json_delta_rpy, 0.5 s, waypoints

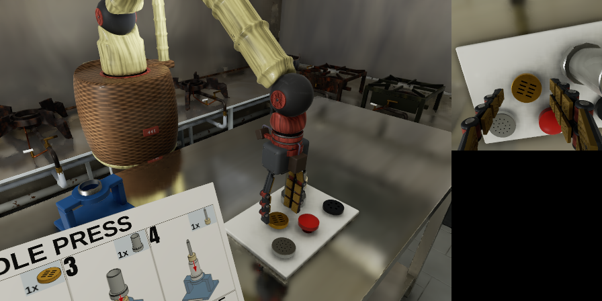R 795 52 57, 0 0 -100, 5 100 0, 72. Base. Camera 1156 -380 518, -70 53 -48, 61 79 -1

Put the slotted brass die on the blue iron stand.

{"arm": {"position": {"x": 0.3, "y": -1.2, "z": -18.7}, "rotation": {"roll": 0.2, "pitch": -0.2, "yaw": 0.0}}, "base": {"forward": -0.1, "left": -0.1, "turn_left": 0.0}}
